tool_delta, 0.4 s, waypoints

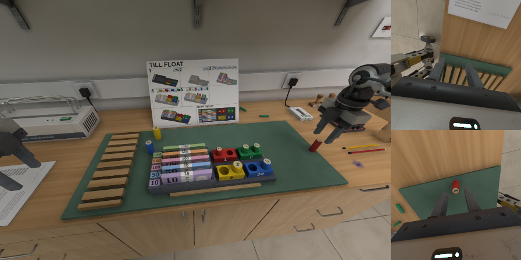R 456 340 369, 0 100 0, 12 0 -99, 39. L -399 289 183, 0 100 0, -12 0 99, 48. Base. Camera 435, 0 65 76, 100 0 0

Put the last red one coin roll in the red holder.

R500500530500500500500 L500500500 B500500500
